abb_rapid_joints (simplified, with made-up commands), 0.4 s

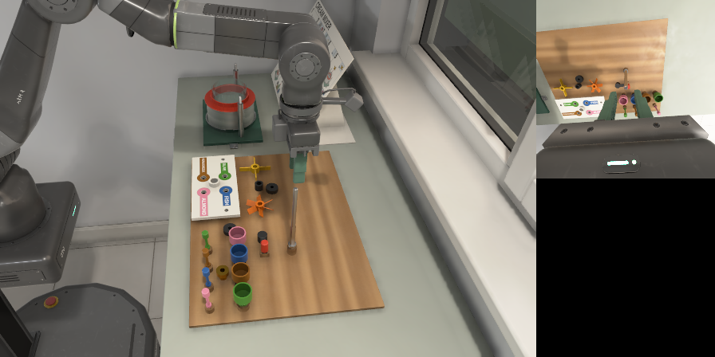R joints 7 46 50 0 84 -7, 675 -144 243, 0 0 -100, 0 -100 0, 31. Torso joints 458. Base. Camera 542 -761 773, 10 74 -66, 99 -12 0
MoveAbsJ [7.3,45.6,50.3,0.1,83.8,-7.1], v10, fine, tool0;
g_MoveTo 30.8;
Set_torso [457.6];
Set_base [0.0,0.0,0.0];

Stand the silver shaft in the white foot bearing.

MoveAbsJ [7.3,46.0,51.4,0.1,82.4,-7.1], v20, fine, tool0;
Set_base [-0.1,0.0,0.0];
